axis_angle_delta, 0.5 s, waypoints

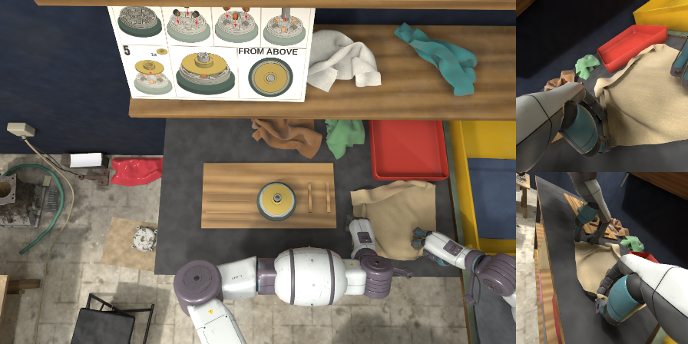R 619 -124 18, 2 3 -100, 58 81 3, 12, tips 23 46 150, 30 75 152, 6 81 153. L 616 93 21, 0 -1 -100, -96 -26 0, 38, tips 21 -29 153, 30 -86 154, 5 -87 155. Base. Camera 458 383 1209, 25 5 -97, 19 -98 0

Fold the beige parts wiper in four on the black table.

right position: 0.1 0.4 -0.2; rotation: 0.27 0.18 -0.95 0.3; gripper: 2.0; thumb: -0.1 -0.7 0.2; index: 0.0 0.2 0.1; middle: 0.0 -0.1 0.1
left position: 0.0 0.0 0.0; gripper: 3.8; thumb: 0.0 0.0 0.1; index: -0.1 0.0 0.0; middle: 0.0 0.0 0.0
base: 0.0 0.0 0.0
